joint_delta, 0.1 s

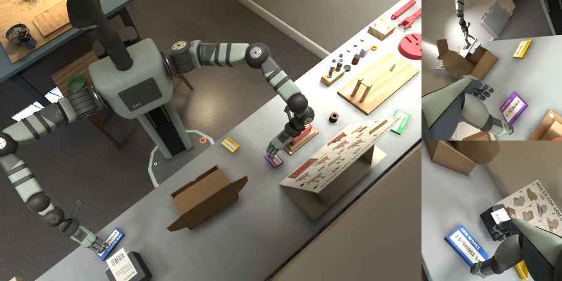R joints 143 67 8 100 16 -12 -86, 495 -397 86, 4 0 -100, 88 47 3, 67, tips 12 -1 104, 18 79 105, 3 79 105, -11 80 102. L joints 106 55 51 60 55 -58 -159, 498 395 85, 3 -2 -100, -10 99 -3, 68, tips 12 1 105, 18 -80 105, 3 -79 106, -11 -80 102. Torso joints 774. Base. Camera 903 73 1170, -47 8 -88, 43 89 -15

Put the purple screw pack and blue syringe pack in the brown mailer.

R417483534480457515509501t500500500i500500500m500500500r500500500 L472503496519432517548499t500500500i500500500m500500500r500500500
